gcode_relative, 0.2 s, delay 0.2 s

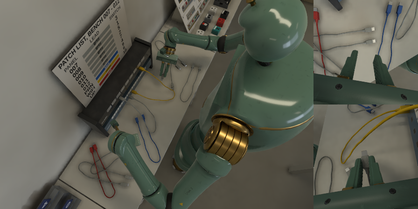R 421 -92 104, -10 70 -71, 98 18 3, 14. L 377 342 176, 17 -17 -97, -71 -70 0, 33. Base. Camera 165 437 998, 21 -35 -91, -88 -47 -2

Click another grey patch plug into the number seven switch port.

T1 G91 G1 X3.4 Y10.0 Z23.6 A-0.1 B0.0 C-8.0 S0.0
